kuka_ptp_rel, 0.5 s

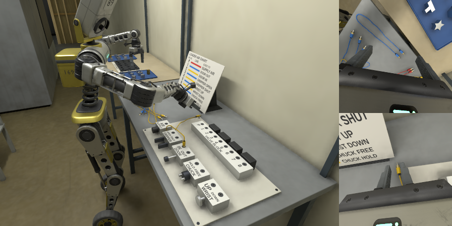R joints 76 40 -98 98 32 -45 -113, 583 -116 950, 70 23 -67, 31 -95 0, 24. L joints 108 106 -95 125 93 -103 -21, 260 440 1067, 0 0 -100, 64 77 0, 110. Torso joints 476. Base. Camera 282 -1121 1491, 12 86 -49, 99 -14 0

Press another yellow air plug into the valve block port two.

R: PTP_REL {A1 -4.38, A2 -2.99, A3 -0.54, A4 -7.09, A5 -3.87, A6 4.97, A7 0.71}
L: PTP_REL {A1 0.03, A2 0.09, A3 0.04, A4 0.09, A5 0.01, A6 -0.03, A7 0.00}
